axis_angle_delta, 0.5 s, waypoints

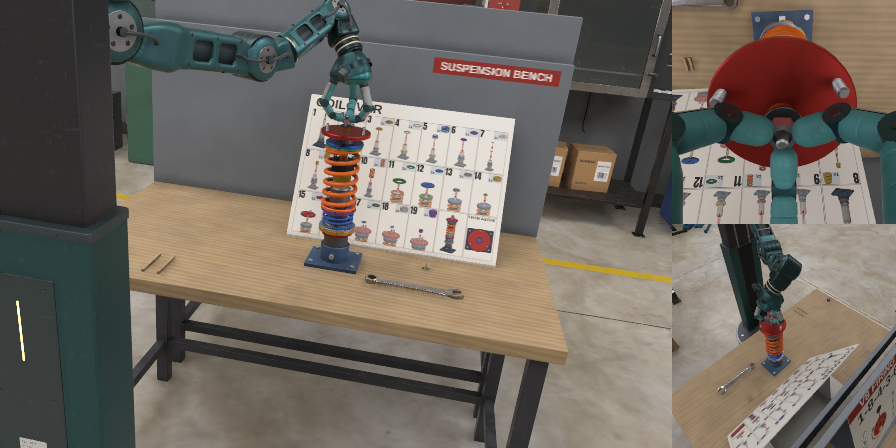R 566 -333 357, 1 0 -100, 53 85 1, 15, tips 0 -17 136, 13 8 136, -13 7 136. Base. Camera -887 -551 692, 92 14 -37, 18 -98 9

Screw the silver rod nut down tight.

position: -0.1 0.1 -0.1; rotation: -0.01 0.00 1.00 52.7; gripper: 2.2; thumb: 0.0 -0.4 0.0; index: 0.1 0.1 0.0; middle: -0.2 0.1 0.0
base: 0.0 0.0 0.0
